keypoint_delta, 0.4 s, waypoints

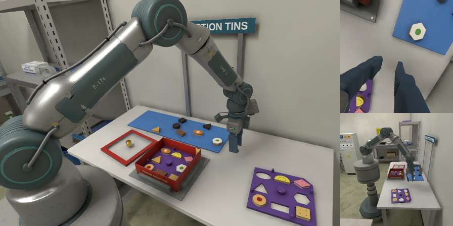R 218 551 695, 6 99 9, 52 -11 85, 35. Base. Camera 611, -5 48 88, 99 11 0

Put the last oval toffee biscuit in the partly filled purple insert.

R438499580500501500500501500 B500500500
